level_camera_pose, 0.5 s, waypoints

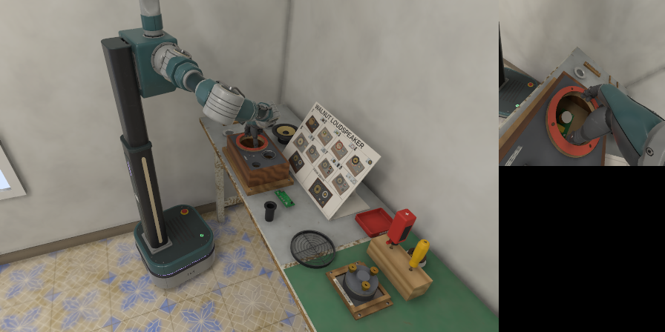R 39 789 1183, -1 100 2, -37 -2 93, 83, tips 16 3 126, 23 101 125, 7 101 125, -10 41 66, -21 39 59. Base. Camera 898, 2 62 79, 100 -3 0
R510697546499600502463498593083t500500500i500500500m500500500r500500500l500500500 B500500500

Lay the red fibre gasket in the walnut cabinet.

R510699545500600500461500592096t501464486i502508498m498531490l499500500 B499500499
